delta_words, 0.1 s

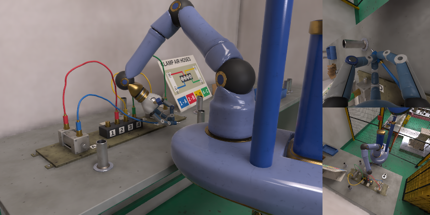R 39 361 1012, 72 69 8, -69 72 2, 4, tips 0 -6 141, 13 3 144, -11 2 144. Base. Camera 428, 0 29 96, 100 1 0

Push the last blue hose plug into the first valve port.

R left 16 up 32 near 8 tipaway 12 cw 1 tipleft 3 close 4t500503499i485496492m515496492 B500500500
